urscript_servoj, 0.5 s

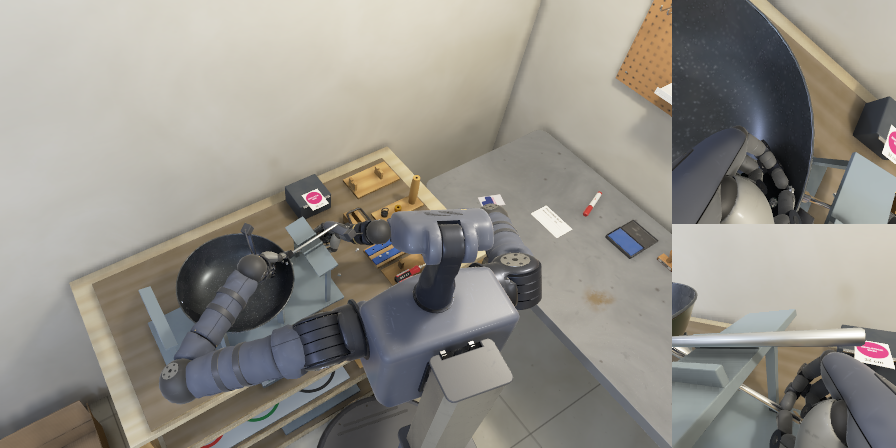R joints 60 26 -91 95 21 -28 94, 530 91 102, -5 63 -77, 95 26 16, 0, tips 18 40 106, 19 55 107, 7 45 63, -11 43 56, -22 42 51. L joints 21 65 -35 126 53 -58 131, 486 207 175, 29 -82 -49, -49 -57 66, 0, tips 19 -35 106, 19 -54 107, 6 -45 63, -10 -43 56, -22 -42 51. Torso joints 729. Base. Camera -417 386 1478, 58 -22 -78, -33 -94 2
servoj([1.0467, 0.4584, -1.5841, 1.6615, 0.3752, -0.4916, 1.6412]) # right
rq_move(255) # right
set_thumb([0.018, 0.040, 0.106]) # right
set_index([0.019, 0.055, 0.107]) # right
set_middle([0.007, 0.045, 0.063]) # right
set_ring([-0.011, 0.043, 0.056]) # right
set_little([-0.022, 0.042, 0.051]) # right
servoj([0.3722, 1.1431, -0.6135, 2.1946, 0.9298, -1.0070, 2.2922]) # left
rq_move(255) # left
set_thumb([0.019, -0.035, 0.106]) # left
set_index([0.019, -0.054, 0.107]) # left
set_middle([0.006, -0.045, 0.063]) # left
set_ring([-0.010, -0.043, 0.056]) # left
set_little([-0.022, -0.042, 0.051]) # left
set_torso([0.729])
set_base([0.000, 0.000, 0.0000])

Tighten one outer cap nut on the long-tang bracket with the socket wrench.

servoj([1.4095, 0.3629, -1.9679, 1.5386, 1.0813, -0.2880, 1.3847]) # right
set_thumb([0.023, 0.064, 0.089]) # right
set_index([0.027, 0.025, 0.075]) # right
set_ring([-0.010, 0.043, 0.056]) # right
servoj([0.2596, 1.1904, -0.6063, 2.2155, 0.7231, -0.7688, 2.1895]) # left
set_thumb([0.017, -0.041, 0.103]) # left
set_index([0.020, -0.048, 0.104]) # left
set_middle([0.006, -0.044, 0.063]) # left
set_little([-0.021, -0.042, 0.051]) # left
